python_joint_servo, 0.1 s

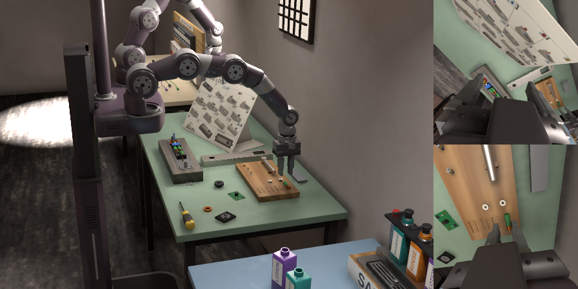R joints 5 71 15 52 0 42 -96, 577 -236 85, 0 0 -100, 100 0 0, 27. L joints 15 26 6 107 1 41 32, 434 288 314, -1 -1 -100, 73 -68 0, 94. Torso joints 858. Base. Camera -133 -1947 938, 23 90 -38, 97 -25 0
right.servo_j([0.093, 1.239, 0.263, 0.914, 0.005, 0.726, -1.671])
right.gripper.move(0.027)
left.servo_j([0.266, 0.446, 0.113, 1.870, 0.009, 0.719, 0.551])
left.gripper.move(0.094)
torso.move(0.858)
base.move(0.000, 0.000, 0.000)

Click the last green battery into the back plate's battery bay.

right.servo_j([0.095, 1.255, 0.258, 0.899, -0.001, 0.722, -1.669])
